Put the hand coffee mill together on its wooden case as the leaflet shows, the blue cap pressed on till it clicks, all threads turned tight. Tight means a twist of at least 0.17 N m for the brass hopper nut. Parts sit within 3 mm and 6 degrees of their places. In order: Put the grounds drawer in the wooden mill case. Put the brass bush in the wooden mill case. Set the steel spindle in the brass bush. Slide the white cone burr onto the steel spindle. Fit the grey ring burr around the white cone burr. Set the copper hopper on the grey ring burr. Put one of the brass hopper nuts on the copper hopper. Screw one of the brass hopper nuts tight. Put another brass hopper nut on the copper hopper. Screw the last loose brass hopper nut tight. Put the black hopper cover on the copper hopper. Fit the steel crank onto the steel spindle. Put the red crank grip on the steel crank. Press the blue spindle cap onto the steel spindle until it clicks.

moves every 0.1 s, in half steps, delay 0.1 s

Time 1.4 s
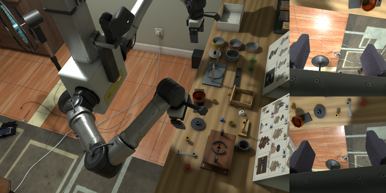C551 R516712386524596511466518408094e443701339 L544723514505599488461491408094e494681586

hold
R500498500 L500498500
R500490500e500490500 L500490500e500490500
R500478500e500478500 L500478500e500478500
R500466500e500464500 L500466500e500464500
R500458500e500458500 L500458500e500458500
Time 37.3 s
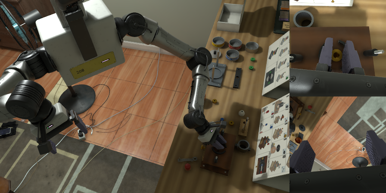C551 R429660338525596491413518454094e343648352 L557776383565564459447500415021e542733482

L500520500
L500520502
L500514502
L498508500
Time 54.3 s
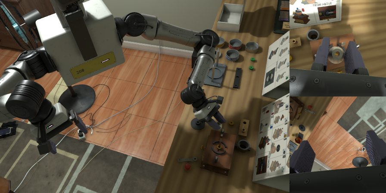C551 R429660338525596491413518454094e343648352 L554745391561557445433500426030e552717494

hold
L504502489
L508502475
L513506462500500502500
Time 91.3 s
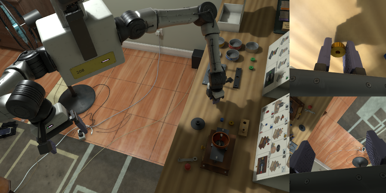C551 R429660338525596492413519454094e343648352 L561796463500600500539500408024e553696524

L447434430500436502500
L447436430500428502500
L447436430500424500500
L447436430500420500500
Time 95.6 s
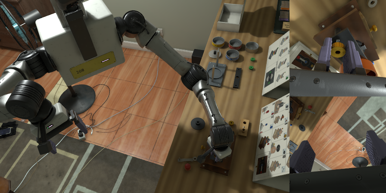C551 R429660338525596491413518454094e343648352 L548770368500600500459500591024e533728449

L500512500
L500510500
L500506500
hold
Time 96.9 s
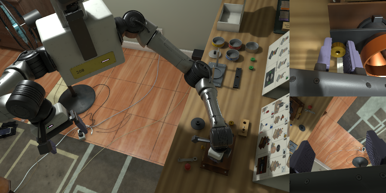C551 R429660338525596491413518454094e343648352 L548772368500600500571500570024e537723449

L500504500500616500500e514480500
L500504500500616500500
L500504500500614498500
L500504500500616498500
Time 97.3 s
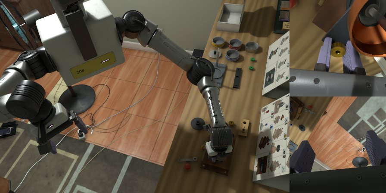C551 R429660338525596491413518454094e343648352 L548772368500600500600500496024e540719449

L500504500500616500500
L500504500500616500500
L500504502500616498500
L500504502500616498500
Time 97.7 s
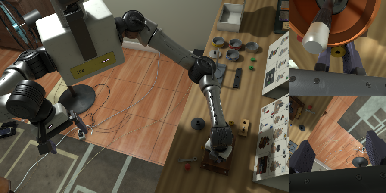C551 R429660338525596491413518454094e343648352 L548772368500600500565500424024e541717449

L500504502500616500500e508482499
L500504502500614500500
L500504502500616500500
L500504502500616500500
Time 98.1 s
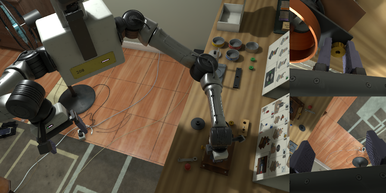C551 R429660338525596491413519454094e343648352 L548772368500600500489500401024e543713449

L502504502500616500500
L502504502500614500500
L502504500500616500500
L502504500500608500510
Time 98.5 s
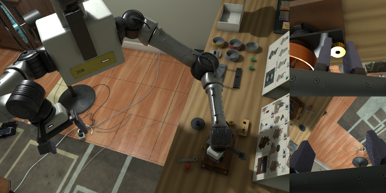C551 R429660338525596491413518454094e343648352 L548772368500600500420500440024e544712449

L502504500500570500505
hold
hold
hold
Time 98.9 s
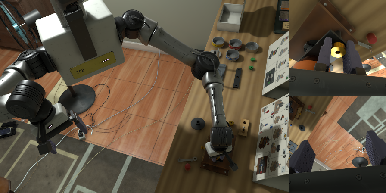C551 R429660338525596491413518454094e343648352 L548772369500600500403500477027e544711449

hold
L498500500500492498500
L498500500503452496500e499496496
L498500500505410497500
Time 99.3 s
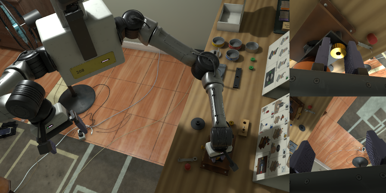C551 R429660338525596491413518454094e343648352 L548773369501600501406501465029e544711448

L500498500505386495500
L500500500505380495500
L500500500501378494500
L500502500499378494500
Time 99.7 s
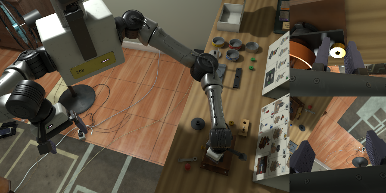C551 R429660338525596491413518454094e343648352 L548773368502600505454505412029e542713447

L500500500497378493500
L500500498497380493500e496508499
L500500498497380493500
L500500498497380495500
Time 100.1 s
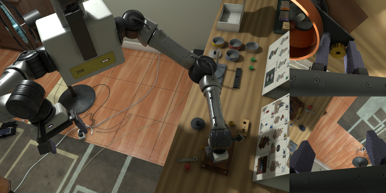C551 R429660338525596491413518454094e343648352 L548773368502600505538504407029e541715447

L500500500497380495500
L500500500499380496500
L500500500499380494500
L502500500499380494500e492512499
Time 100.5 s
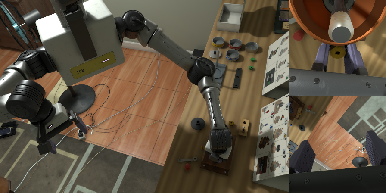C551 R429660338525596491413518454094e343648352 L548773368502600505595500468029e539719447

L502502500497380493500
L502500500497380493500
L500500500497380493500
L498500500497380495500
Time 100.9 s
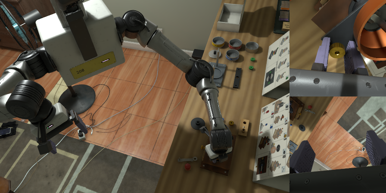C551 R429660338525596491413518454094e343648352 L548772368502600505586495551029e537722447

L500500502497380495500e492514501
L502502502497380493500
L502500500497380493500
L498500500497380495500
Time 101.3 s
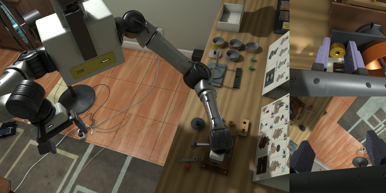C551 R429660338525596491413519454094e343648352 L548773368502600505517495598029e534726447

L498500502497380495500
L500500502494378497500
L500502500492378499500e487522506
L500500500492388501500
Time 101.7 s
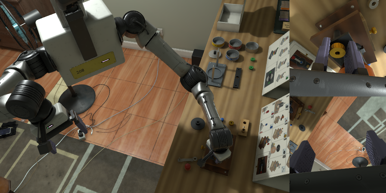C551 R429660338525596491413518454094e343648352 L548773369501600503435498576029e531730447

L500500500496428501500
L498500500498472500500
hold
hold
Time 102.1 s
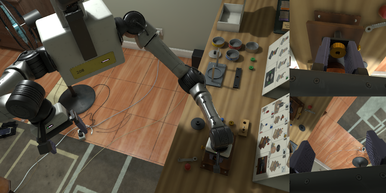C551 R429660338525596491413518454094e343648352 L548773368500600500409500542029e529733448

L502500500500500500471
hold
hold
hold
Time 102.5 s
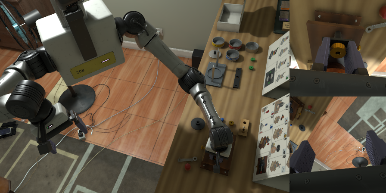C551 R429660338525596491413518454094e343648352 L548773368500600500409500542029e529732448

hold
hold
L500500500500508500500
L500500500500548500500
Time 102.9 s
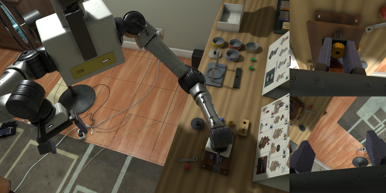C551 R429660338525596491413518454094e343648352 L548773369500600500410500544024e530732448

L500500500500592500500
L500500500500616500500
L500500500500618500500
L500500500500620500500e522474502
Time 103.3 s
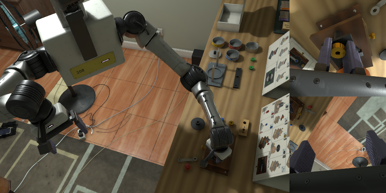C551 R429660338525596491413518454094e343648352 L548773368500600500463500593024e533729449

L500500500500620500500
L500500500500620500500
L500500500500620498500
L500500500500620498500
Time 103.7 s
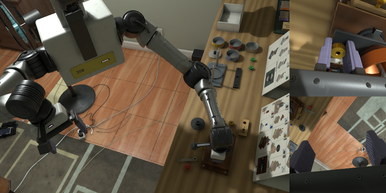C551 R429660338525596491413518454094e343648352 L548773368500600500547500588024e536725449

L500500500500620500500
L500500500502620500500
L500500500500620498500
L500500502500620500500e514478500
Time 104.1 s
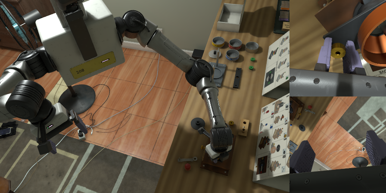C551 R429660338525596491413518454094e343648352 L548773368500600500597500522024e539721449

L500500502500620500500
L500500502500620498500
L500500502500620498500
L500500502500620498500
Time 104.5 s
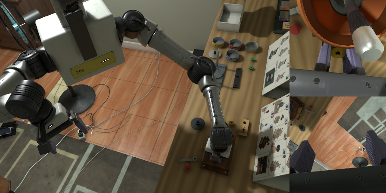C551 R429660338525596491413518454094e343648352 L548773368500600500581500441024e541718449

L500500502500620498500
L500500502500622498500
L500500502500622498500
L502500502500620500500
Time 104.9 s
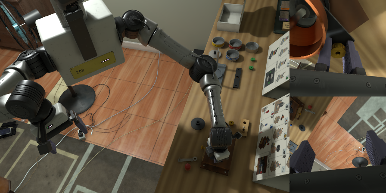C551 R429660338525596491413518454094e343648352 L547773368500600500507500400024e542715449

L502500502500620500500e510482502
L502500502500620500500
L502500500500620500500
L502500500500620500500
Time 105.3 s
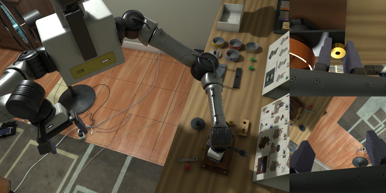C551 R429660338525596491413518454094e343648352 L548773368500600500429500429024e543712449

L502500500500612500510
L502500500500572500506
hold
hold
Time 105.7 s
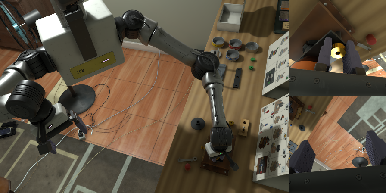C551 R429660338525596491413518454094e343648352 L548773369500600500403500475024e544711449

L500500500500500500500
hold
L498500500500492498500
L500500500503452496500
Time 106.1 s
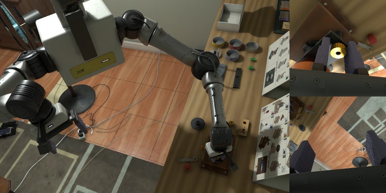C551 R429660338525596491413518454094e343648352 L548773369500600500404500474030e544711449

L500500500505408497500e493502491
L500500500505384495500
L500500500503380494500
L498502500501380494500
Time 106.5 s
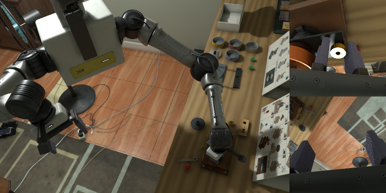C551 R429660338525596491413518454094e343648352 L548773369502600504446504416030e542712447

L498500500499380494500
L498500498499380494500
L500500498499380494500e494508499
L500500500497380495500
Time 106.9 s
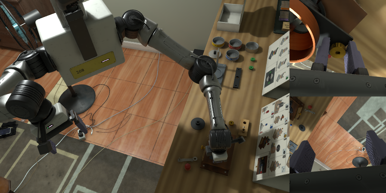C551 R429660338525596491413518454094e343648352 L547773368502600505529505405030e541715447

L502498500497380493500
L502500500497380493500
L500500498497380493500
L500500498497380495500
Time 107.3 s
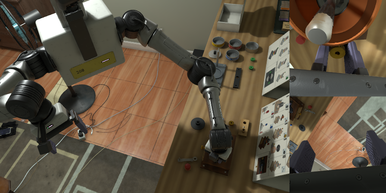C551 R429660338525596491413518454094e343648352 L548773368502600505592500460030e539718447

L502500500497380495500e494510499
L502502500499380494500
L502500500499378494500
L500500500497380495500
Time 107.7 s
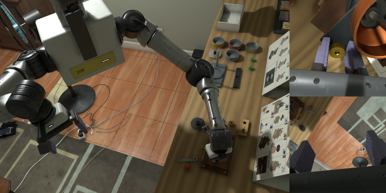C551 R429660338525596491413518454094e343648352 L548773368502600506590496544030e537721447

L500500502497380493500
L502500502497380493500
L500500500497380493500e490516500
L500500500497380493500
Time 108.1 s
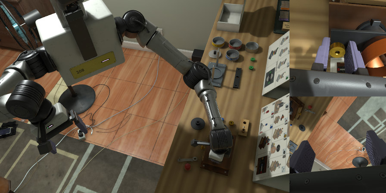C551 R429660338525596491413518454094e343648352 L548773368502600505525495597030e535725447

L500500502497380495500
L500500502497380495500
L498500502494380497500
L498500500492380499500e487522506
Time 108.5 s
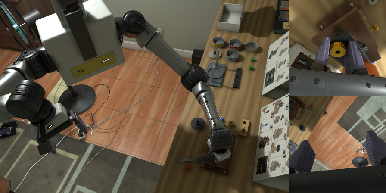C551 R429660338525596491413518454094e343648352 L548773369501600504443497582030e531729447

L500500500492388501500
L500500500494428501500
L500500500498472500500
L500500500
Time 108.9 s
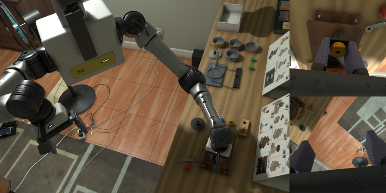C551 R429660338525596491413518454094e343648352 L548773369500600500409500541030e530732448

hold
L500500500500500500470
hold
hold
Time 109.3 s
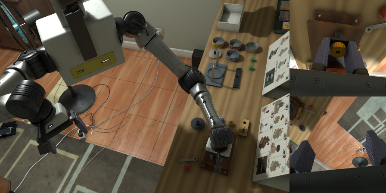C551 R429660338525596491413518454094e343648352 L548773369500600500409500540030e529732448

hold
hold
hold
L500500500500508500500
L500500498500548500500
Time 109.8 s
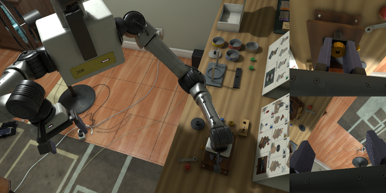C551 R429660338525596491413518454094e343648352 L548773369500600500409500541024e530732448

L500500498500592500500
L500500498500616500500
L500500498500620500500
L500500500500622500500e522476504
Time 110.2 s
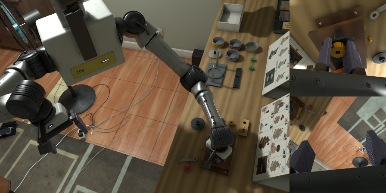C551 R429660338525596491413519454094e343648352 L548773368500600500452500587024e533729449

L500500500500622500500
L500500500500620500500
L500500500500620500500
L500500500500620500500
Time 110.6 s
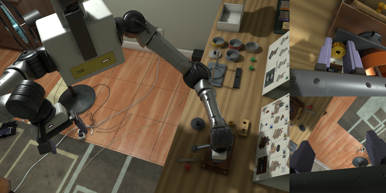C551 R429660338525596491413518454094e343648352 L548773368500600500535500594024e536725449

L500500502500620500500
L500500502500620500500e516478501
L500500502500622500500
L500500502500622498500
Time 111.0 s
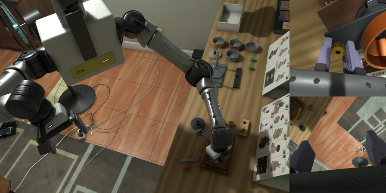C551 R429660338525596491413518454094e343648352 L548773368500600500594500534024e539721449

L500500502500620498500
L500500502500620498500
L502500502500620498500
L502500502500620498500
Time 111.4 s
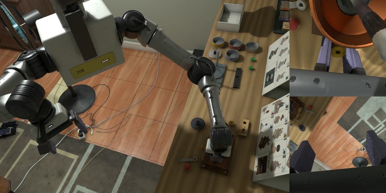C551 R429660338525596491413518454094e343648352 L547773368500600500581500441024e541718449

L502500502500620498500
L502500502500620498500e510480500
L504500503500622498500
L504500503500620500500
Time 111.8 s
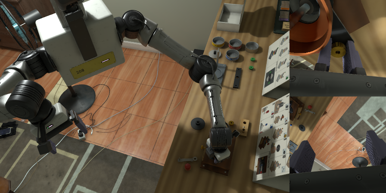C551 R429660338525596491413518454094e343648352 L547773368500600500519500402024e542714449

L504500503500620500500
L504500501500620498500
L504500501500620498500
L504500501500622500500
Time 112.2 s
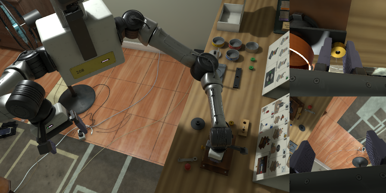C551 R429660338525596491413518454094e343648352 L547773369500600500438500422024e543712449

L504500501500614500510
L504500501500572500505
L502500498500528500500
hold
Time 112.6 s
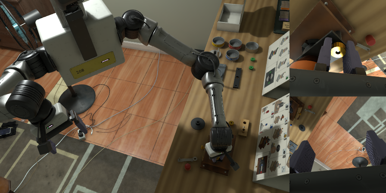C551 R429660338525596491413518454094e343648352 L548773369500600500403500475024e544711449

hold
hold
L500500500500492500500
L500500500503452496500e499498496
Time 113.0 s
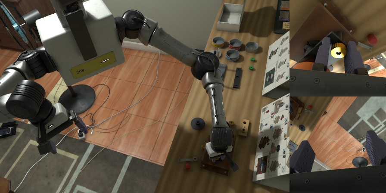C551 R429660338525596491413518454094e343648352 L548773369500600500403500475029e544711449

L500500500505408495500
L498500500505384495500
L498500500503380494500
L500500500501380494500
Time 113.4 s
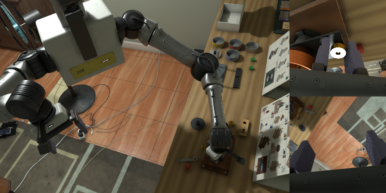C551 R429660338525596491413518454094e343648352 L548773369501600504438504422029e542712447

L500500500499380494500e494508497
L500500500499380494500
L500500498497380493500
L500500498497380495500
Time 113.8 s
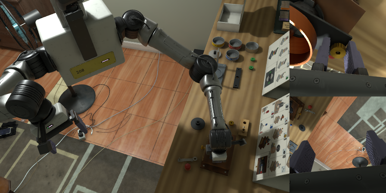C551 R429660338525596491413518454094e343648352 L548773368502600505518505402029e541715447

L500500500497378495500
L500500500499378494500
L500502498499380494500e492510499
L500500498497380493500
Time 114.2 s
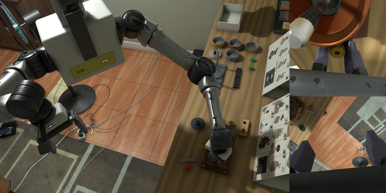C551 R429660338525596491413518454094e343648352 L548773368502600505587501451029e539718447

L502498500497380493500
L502500502497380495500
L500502500497380495500
L500500500499380494500
